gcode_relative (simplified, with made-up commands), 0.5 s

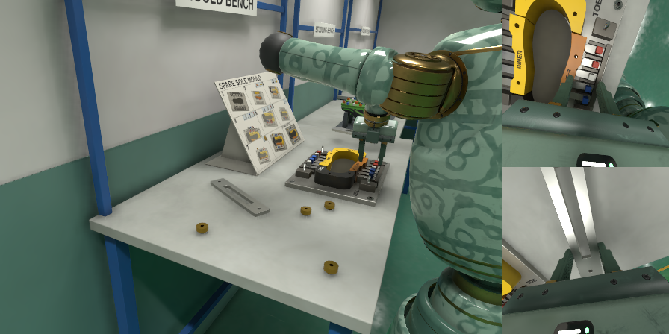R 607 -175 59, 0 -1 -100, 42 -91 1, 46. L 355 57 78, 17 -19 -97, -74 -67 0, 43. Base. Camera -360 749 409, 85 -37 -37, -39 -92 3

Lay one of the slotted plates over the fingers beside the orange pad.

T1 G91 G1 X-96.9 Y85.9 Z31.2 A0.2 B-0.1 C-25.3 S35.9
T2 G91 G1 X15.8 Y135.5 Z1.2 A3.4 B3.3 C20.2 S67.2
